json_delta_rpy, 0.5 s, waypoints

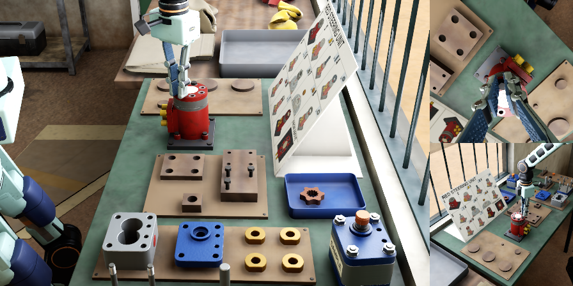R 455 28 968, -1 0 -100, -66 75 1, 12. Base. Camera 314 -1095 1527, 16 83 -53, 98 -21 -2

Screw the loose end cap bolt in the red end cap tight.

{"arm": {"position": {"x": 10.2, "y": -0.1, "z": 0.0}, "rotation": {"roll": 0.0, "pitch": -0.7, "yaw": 67.8}, "grip": 0.19}, "base": {"forward": 0.3, "left": -0.4, "turn_left": 0.0}}
